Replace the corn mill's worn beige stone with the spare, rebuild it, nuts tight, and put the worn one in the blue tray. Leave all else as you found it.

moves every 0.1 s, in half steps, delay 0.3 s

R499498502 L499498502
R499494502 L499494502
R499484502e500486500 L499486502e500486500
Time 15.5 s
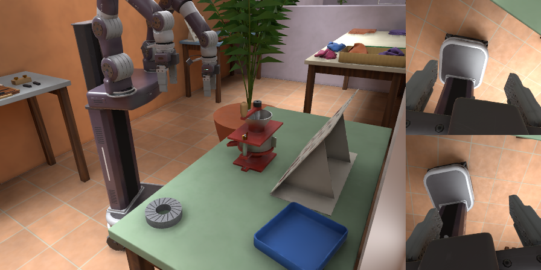C526 R457583526499600500475500403094e407491559 L497607580500600500474500403094e459508619

R497472501e500472500 L497472501e500472500
R497460503e500460500 L497460501e500460500
R497450503e497456501 L497450503e497454501
R499442502e495454502 L499444504e497452503
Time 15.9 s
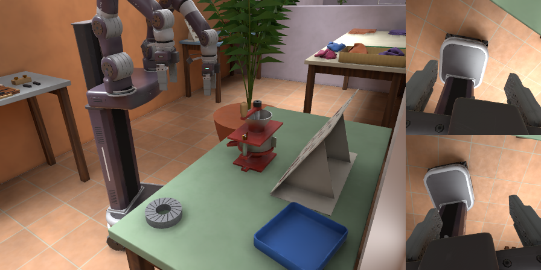C526 R457579526499600501475500403094e406488559 L497603580500600500474500403094e459505619

R499448502e497456501 L499450502e499456502
R499456504e500458500 L499456502e500458500
R497460501e500458500 L497458501e500458500
R497458501e500458500 L499458502e500458500
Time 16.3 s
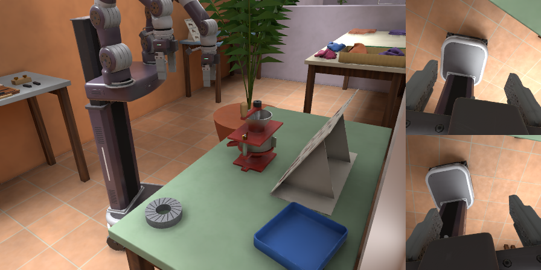C526 R457569526499600500475500403094e406479559 L497593580500600500474500403094e458496619

R499454502e500458500 L499454502e500456500
R499456504e500458500 L499456502e500458500
R497458503e500458500 L497458503e500458500
R497460501e500458500 L497460503e500460500
